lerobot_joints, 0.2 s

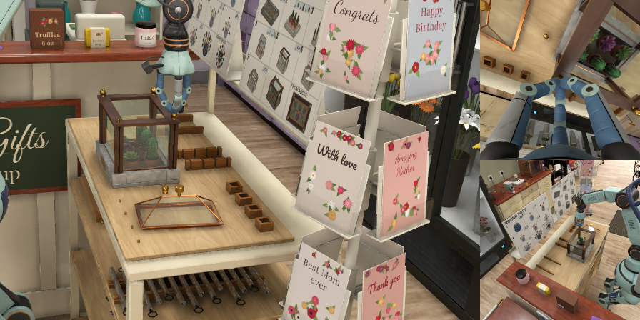R joints 13 15 94 3 63 -100, 471 -104 1066, 1 1 -100, 7 100 1, 0, tips 0 -7 147, 6 4 147, -7 4 147. Torso joints 266. Base. Camera 8 -1712 1617, 35 86 -38, 94 -35 7
{"j1.pos": 12.9, "j2.pos": 15.1, "j3.pos": 93.6, "j4.pos": 2.5, "j5.pos": 62.8, "j6.pos": -99.7, "grip.pos": 0, "thumb_x.pos": 0.0, "thumb_y.pos": -7.4, "thumb_z.pos": 146.6, "index_x.pos": 6.5, "index_y.pos": 4.1, "index_z.pos": 147.1, "middle_x.pos": -7.3, "middle_y.pos": 4.4, "middle_z.pos": 146.7, "t1.pos": 266.2, "forward.pos": 0.0, "left.pos": 0.0, "turn_left.pos": 0.0}

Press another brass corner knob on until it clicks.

{"j1.pos": 12.8, "j2.pos": 15.9, "j3.pos": 94.2, "j4.pos": 2.6, "j5.pos": 61.5, "j6.pos": -99.8, "grip.pos": 0, "thumb_x.pos": 0.0, "thumb_y.pos": -0.4, "thumb_z.pos": 143.6, "index_x.pos": -2.5, "index_y.pos": -0.9, "index_z.pos": 142.1, "middle_x.pos": 0.7, "middle_y.pos": -0.5, "middle_z.pos": 142.7, "t1.pos": 266.1, "forward.pos": -0.1, "left.pos": -0.2, "turn_left.pos": 0.0}
